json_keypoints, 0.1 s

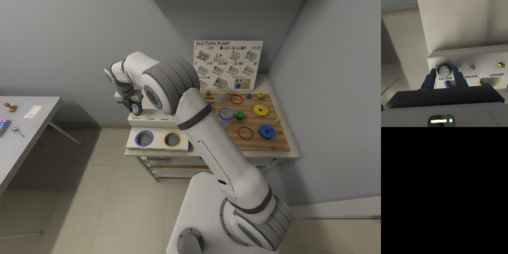R 336 601 139, 0 -1 -100, 31 -95 0, 42. Base. Head 20 57. Camera -11 174 717, 51 19 -84, 35 -94 0
{"arm": {"points": [336.8, 602.0, 258.6, 326.7, 630.9, 138.5, 345.8, 571.6, 138.8]}, "base": [0.0, 0.0, 0.000], "head": [0.352, 1.002]}

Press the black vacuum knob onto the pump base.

{"arm": {"points": [336.6, 602.0, 265.4, 326.7, 631.0, 145.3, 345.9, 571.7, 145.5]}, "base": [0.0, 0.0, -0.001]}
